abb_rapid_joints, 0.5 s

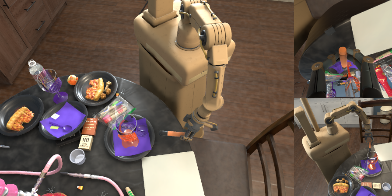R joints 26 67 90 -52 33 49, 337 -217 89, -11 -32 -94, 73 -67 14, 15, tips 0 -15 121, 10 14 123, -10 15 123. Torso joints 541. Camera 582 -533 923, -48 28 -83, 55 84 -3
MoveAbsJ [25.8,66.6,89.6,-52.4,33.1,49.2], vmax, fine, tool0;
g_MoveTo 14.6;
Set_thumb [0.0,-14.5,121.3];
Set_index [9.7,14.0,122.9];
Set_middle [-9.7,15.0,122.9];
Set_torso [540.5];

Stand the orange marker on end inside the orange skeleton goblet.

MoveAbsJ [41.3,35.5,107.8,-17.1,27.8,16.6], vmax, fine, tool0;
g_MoveTo 0.0;
Set_thumb [0.0,-0.5,115.3];
Set_index [9.7,2.5,118.9];
Set_middle [-9.7,4.5,118.9];
